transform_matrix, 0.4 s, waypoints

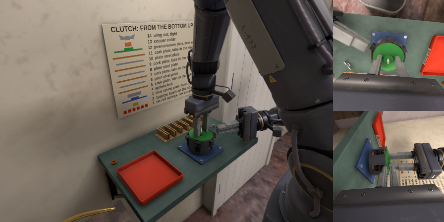R 397 83 76, 36 92 -12, 4 11 99, 6. L 422 147 82, 0 0 -100, -15 99 0, 32. Base. Camera 19 495 408, 79 -43 -43, -49 -87 -4
right matrix: -0.931 0.041 0.364 0.397 0.366 0.109 0.924 0.083 -0.001 0.993 -0.117 0.076; gripper: 0.006
left matrix: -0.989 -0.151 0.001 0.422 -0.151 0.989 -0.001 0.147 0.000 -0.001 -1.000 0.082; gripper: 0.032
base: 0.000 0.000 0.000

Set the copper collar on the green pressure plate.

right matrix: -0.931 0.042 0.364 0.397 0.366 0.110 0.924 0.083 -0.002 0.993 -0.118 0.076; gripper: 0.008
left matrix: -0.988 -0.151 0.002 0.424 -0.151 0.988 -0.001 0.153 -0.002 -0.001 -1.000 0.118
